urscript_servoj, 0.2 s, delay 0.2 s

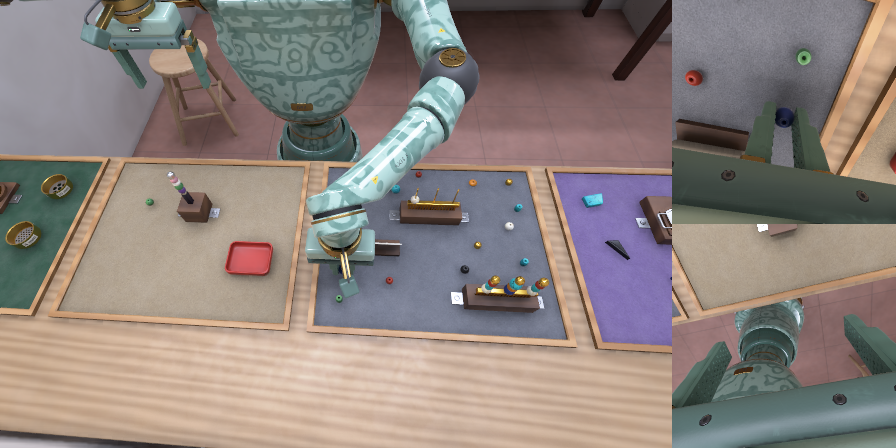R joints 128 46 -85 122 -104 125 -145, 373 -176 258, 0 0 -100, 0 -100 0, 110. L joints 99 16 -95 57 123 -102 72, 630 136 36, 0 1 -100, -1 -100 -1, 17. Torso joints 263. Base. Camera 881 168 657, -49 -7 -87, -6 100 -5
servoj([2.2404, 0.8056, -1.4791, 2.1279, -1.8153, 2.1845, -2.5221]) # right
rq_move(0) # right
servoj([1.7214, 0.2835, -1.6615, 1.0027, 2.1392, -1.7737, 1.2608]) # left
rq_move(215) # left
set_torso([0.263])
set_base([0.000, 0.000, 0.0000])

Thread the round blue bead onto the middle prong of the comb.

servoj([1.8413, 0.5155, -1.6656, 1.3317, 2.2470, -1.8726, 1.3990]) # left
rq_move(255) # left
set_base([0.000, 0.000, -0.0002])
